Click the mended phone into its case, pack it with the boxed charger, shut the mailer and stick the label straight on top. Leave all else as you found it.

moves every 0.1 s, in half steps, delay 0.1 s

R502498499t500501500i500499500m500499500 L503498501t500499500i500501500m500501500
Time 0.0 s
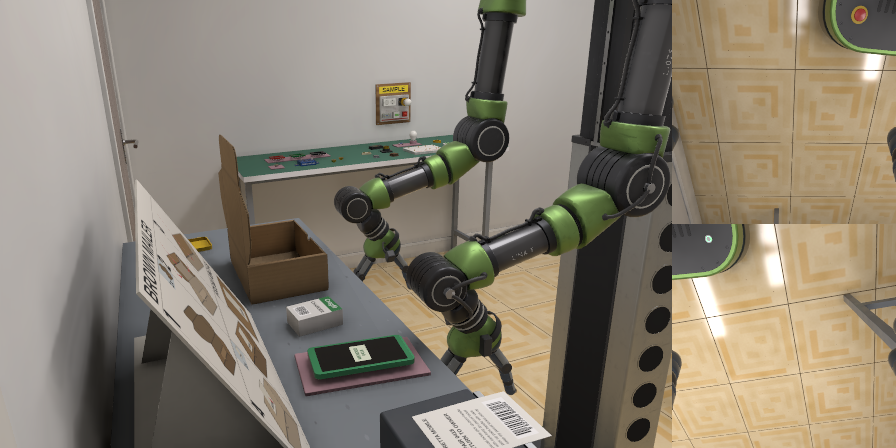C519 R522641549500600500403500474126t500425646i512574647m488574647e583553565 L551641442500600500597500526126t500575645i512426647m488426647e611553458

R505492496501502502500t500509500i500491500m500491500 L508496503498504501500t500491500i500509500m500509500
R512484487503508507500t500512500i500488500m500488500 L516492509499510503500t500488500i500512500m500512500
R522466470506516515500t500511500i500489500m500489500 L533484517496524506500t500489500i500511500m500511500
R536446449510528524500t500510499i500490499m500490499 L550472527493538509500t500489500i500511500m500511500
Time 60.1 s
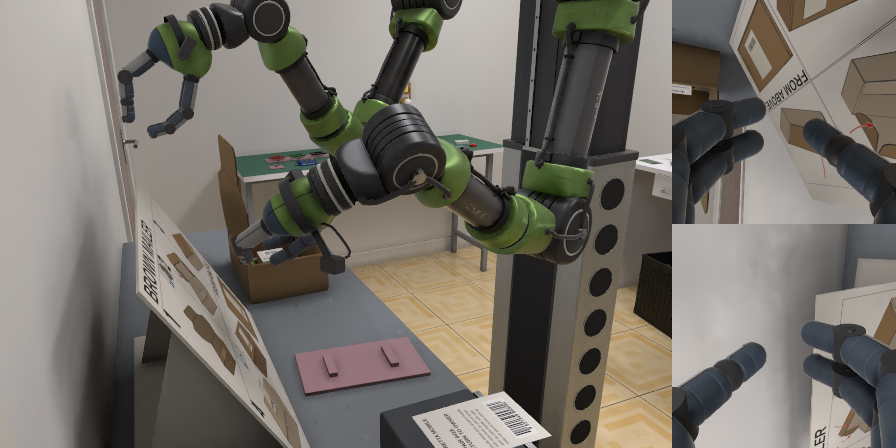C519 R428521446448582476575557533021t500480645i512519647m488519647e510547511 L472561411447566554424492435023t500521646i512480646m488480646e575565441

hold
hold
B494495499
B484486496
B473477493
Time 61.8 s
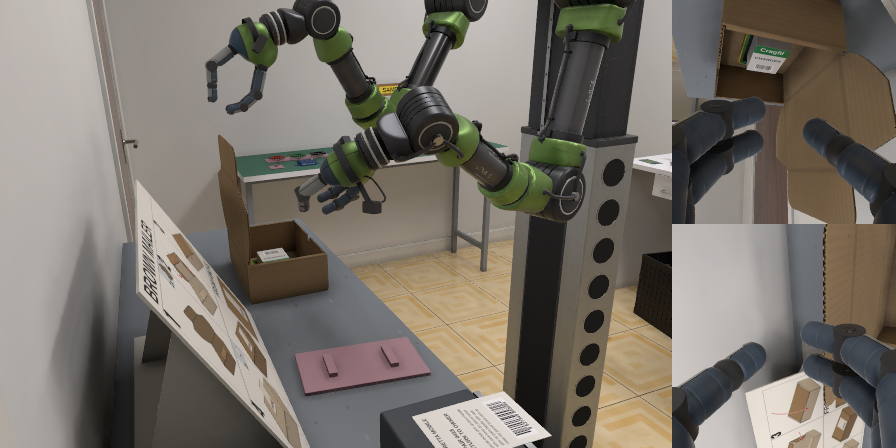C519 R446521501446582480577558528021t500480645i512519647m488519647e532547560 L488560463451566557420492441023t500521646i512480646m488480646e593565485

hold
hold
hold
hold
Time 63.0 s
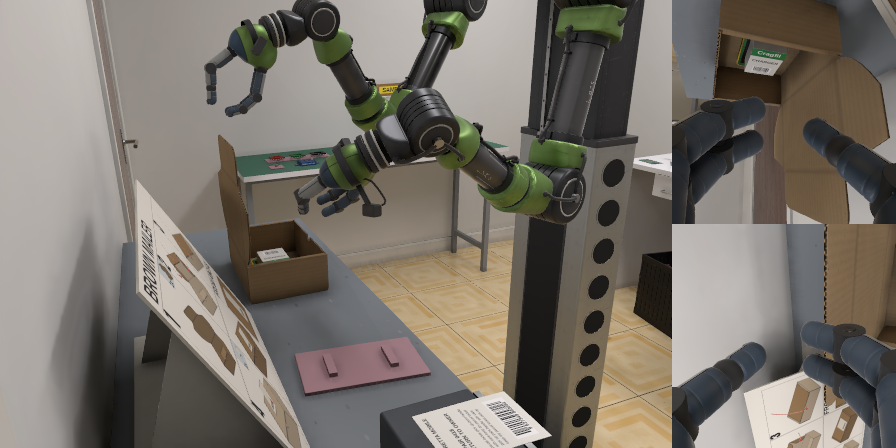C519 R446522500446582480577558528021t500480645i512519647m488519647e532547560 L488561461451566557420492441023t500521646i512480646m488480646e592565484

R500544504 L475498406
R501534504500502500500 L453496405
R501518504 L424496444498500501500
L403496500
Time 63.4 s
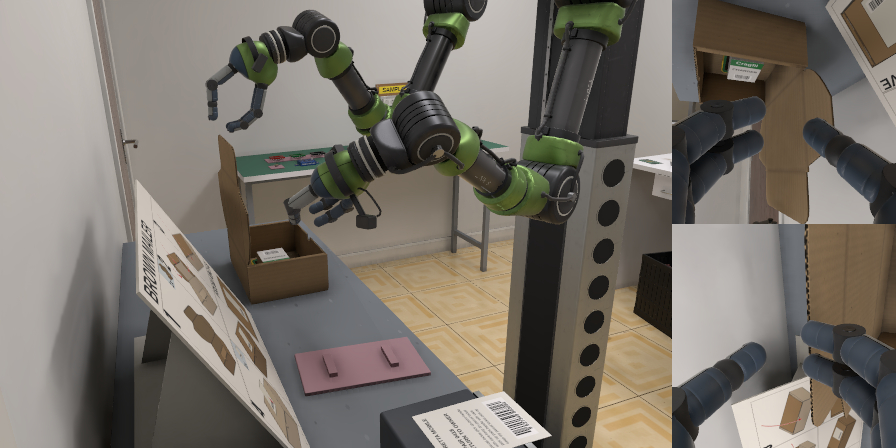C519 R446529501446582480577557528021t500480645i512519647m488519647e536551563 L483560445451566557420492441023t500521646i512480646m488480646e583560474

L404496545
L419496562
L447498556
R503498503 L467496541
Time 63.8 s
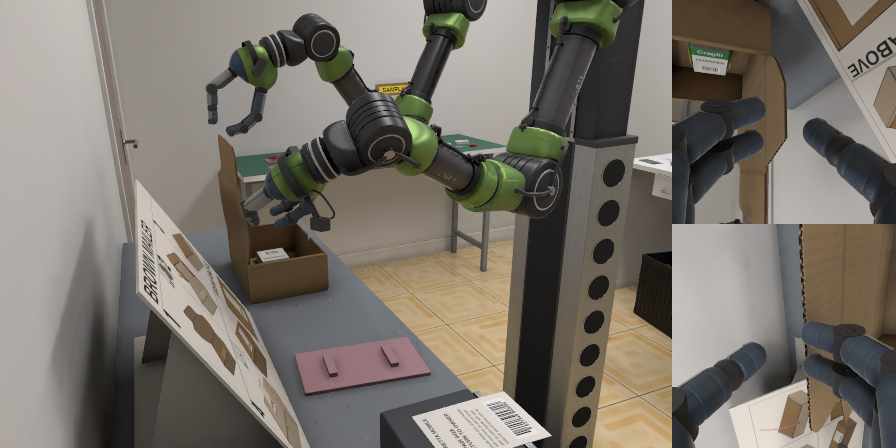C519 R445530501446582481577557528021t500480645i512519647m488519647e536551563 L468560449451566557420492441023t500521646i512480646m488480646e576557473

L486498523
hold
hold
hold
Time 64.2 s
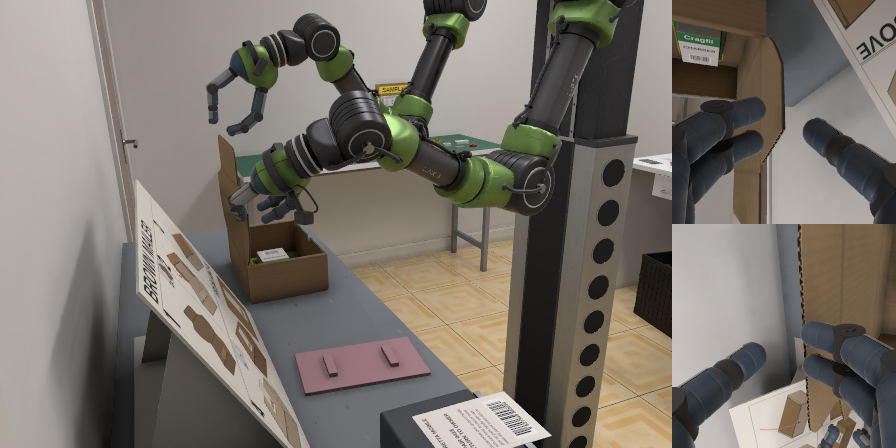C519 R446530501446582481577557528021t500480645i512519647m488519647e536551563 L464560454451566557420491441023t500521646i512480646m488480646e574557475

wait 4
L501498504
R501498504
hold
hold
R503506503
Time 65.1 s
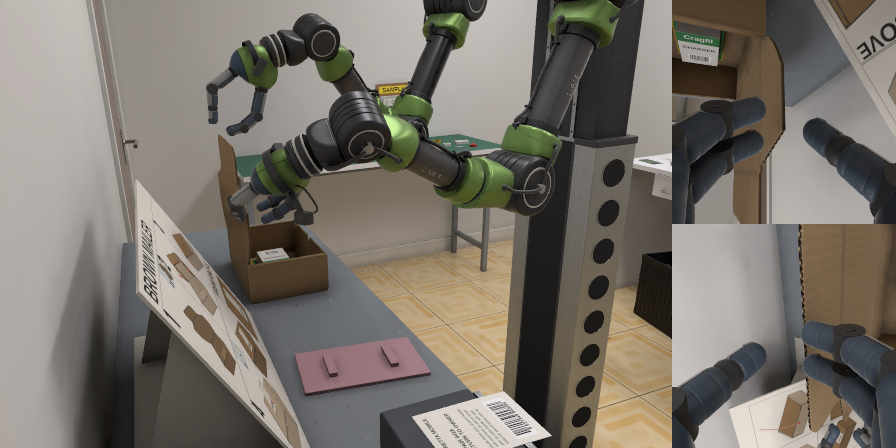C519 R445530501446582481577557528021t500480645i512519647m488519647e536551563 L464560454451566557420491441023t500521646i512480646m488480646e574557475

R503516501 L503498503
R502526499500498500500
R502534499
R501536502
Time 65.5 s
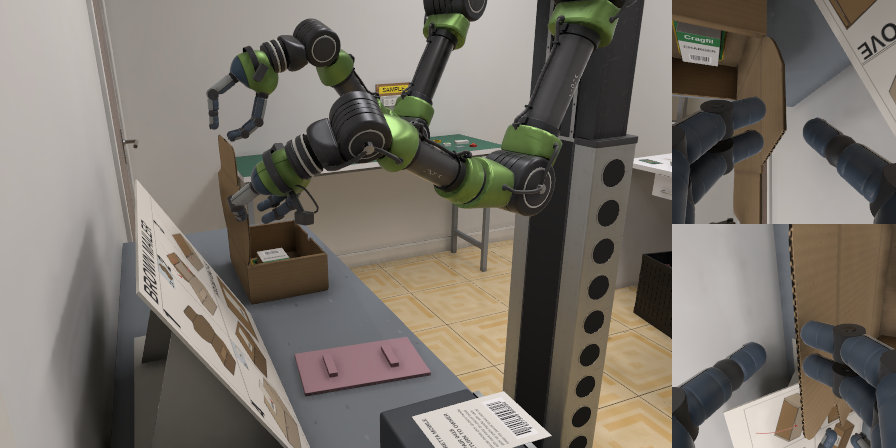C519 R446534500446582480577557528021t500480645i512519647m488519647e537552565 L464560454451566557420491441023t500521646i512480646m488480646e574557475

R501536504t500504500i500495500m500495500
R501530504t500505500
R501524502i500494500m500494500
R503514501t500505500i500494500m500494500
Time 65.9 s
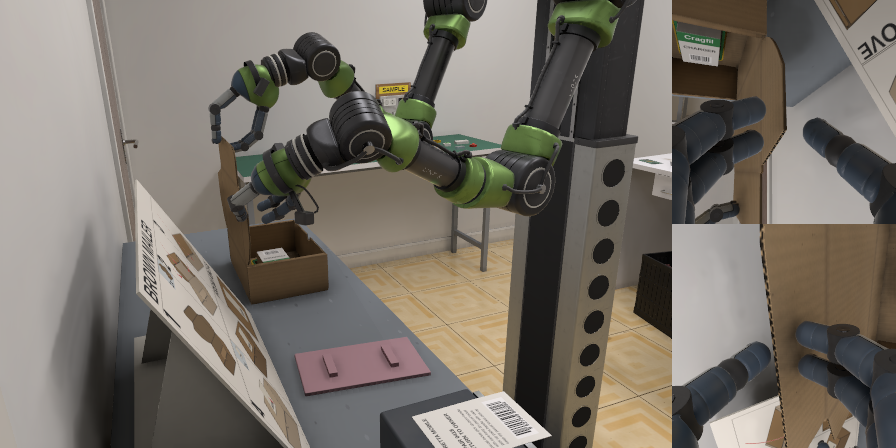C519 R446539501446582480577557528014t500484645i512515647m488515647e539554567 L464560454451566557420491441023t500521646i512480646m488480646e574557475

Rt500505500i500494500m500494500
Rt500505500i500494500m500494500
Rt500499500i500499500m500497500
Rt500509495i500492496m500493496
R501500504t500519490i500485493m500486493
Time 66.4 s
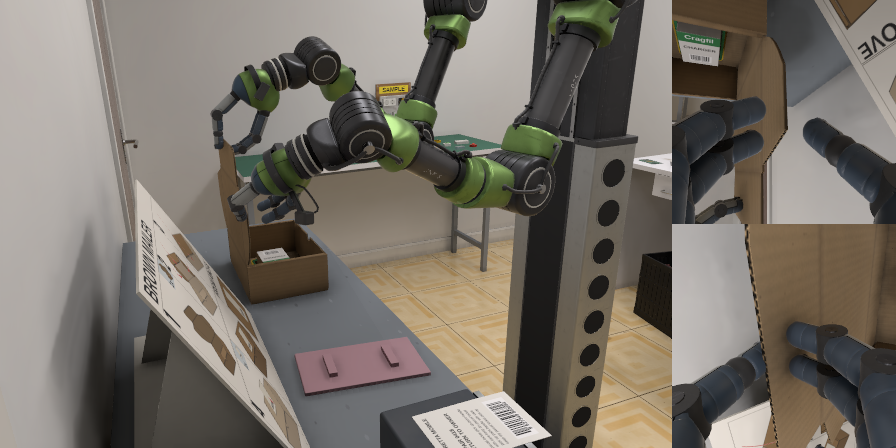C519 R446541500446582480577557528006t500487646i512510648m488510648e539554567 L464560454451566557420491441023t500521646i512480646m488480646e574557475

R509502507499500507500t500526486i500480490m500481490
R522504511494500513500t500523487
R534510514492500523500t500522488i500480490m500481490
R544514519490500528500
